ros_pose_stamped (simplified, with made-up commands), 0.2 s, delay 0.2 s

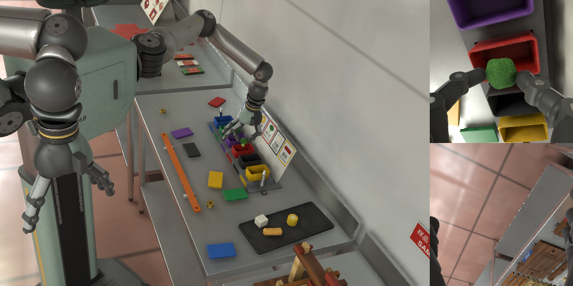R 455 -310 549, 0 0 -100, 0 100 0, 126, tips 0 -75 145, 23 74 147, 0 74 147, -23 74 147. L 227 653 104, -6 -5 -100, 75 66 -7, 29, tips 0 24 145, 23 -90 138, 0 -23 147, -23 -91 138. Base. Camera 961 -611 1101, -46 67 -58, 77 63 11
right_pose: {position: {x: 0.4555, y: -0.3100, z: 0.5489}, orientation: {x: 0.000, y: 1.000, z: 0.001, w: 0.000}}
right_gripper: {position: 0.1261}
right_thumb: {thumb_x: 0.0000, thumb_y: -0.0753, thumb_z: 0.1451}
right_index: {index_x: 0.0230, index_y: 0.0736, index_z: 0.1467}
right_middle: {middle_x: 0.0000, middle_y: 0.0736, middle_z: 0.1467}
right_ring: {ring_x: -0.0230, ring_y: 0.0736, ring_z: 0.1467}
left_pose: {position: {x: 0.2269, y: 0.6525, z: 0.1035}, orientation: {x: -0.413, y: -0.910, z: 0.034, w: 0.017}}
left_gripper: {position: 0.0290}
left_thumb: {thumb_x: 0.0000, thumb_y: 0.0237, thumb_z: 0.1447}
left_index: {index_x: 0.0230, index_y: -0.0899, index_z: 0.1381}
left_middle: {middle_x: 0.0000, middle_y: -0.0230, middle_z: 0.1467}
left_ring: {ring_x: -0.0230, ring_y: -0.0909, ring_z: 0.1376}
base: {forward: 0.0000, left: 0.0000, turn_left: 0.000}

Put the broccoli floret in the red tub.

right_pose: {position: {x: 0.4555, y: -0.3099, z: 0.5490}, orientation: {x: 0.000, y: 1.000, z: 0.001, w: 0.000}}
left_pose: {position: {x: 0.2294, y: 0.6512, z: 0.1033}, orientation: {x: -0.412, y: -0.910, z: 0.034, w: 0.016}}
left_gripper: {position: 0.0143}
left_thumb: {thumb_x: 0.0000, thumb_y: 0.0205, thumb_z: 0.1439}
left_index: {index_x: 0.0230, index_y: -0.0908, index_z: 0.1379}
left_middle: {middle_x: 0.0000, middle_y: -0.0183, middle_z: 0.1457}
left_ring: {ring_x: -0.0230, ring_y: -0.0906, ring_z: 0.1378}
base: {forward: 0.0000, left: -0.0001, turn_left: 0.000}
